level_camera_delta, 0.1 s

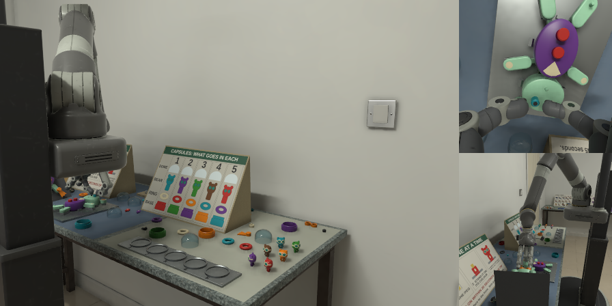R -534 386 1437, -8 100 4, -88 -9 46, 18, tips 0 -21 158, 30 121 160, 0 19 160, -30 125 157. Base. Camera 441, 0 15 99, 100 -1 0

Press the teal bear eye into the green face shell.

R499494501496500492501t500499500i500504496m500500500r500500500 B500500500
